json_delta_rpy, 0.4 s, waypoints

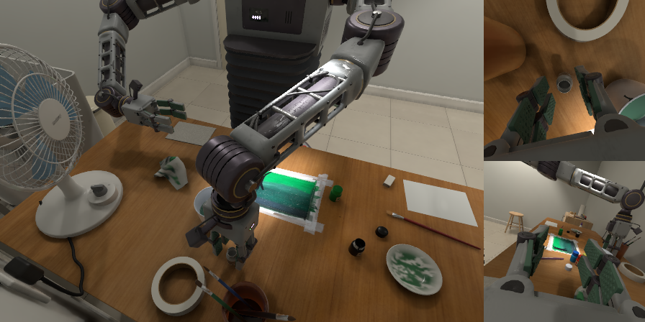R 528 -145 133, 0 100 0, 100 0 0, 58. L 780 152 50, 7 -1 -100, -16 -99 0, 44. Camera 962 266 525, -63 -30 -72, -40 92 -3

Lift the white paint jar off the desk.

{"right": {"position": {"x": -0.1, "y": -0.2, "z": 0.0}, "rotation": {"roll": -0.1, "pitch": 0.0, "yaw": 0.0}}, "left": {"position": {"x": 0.1, "y": -0.5, "z": -0.8}, "rotation": {"roll": 0.1, "pitch": 0.0, "yaw": 0.0}, "grip": 0.03}}
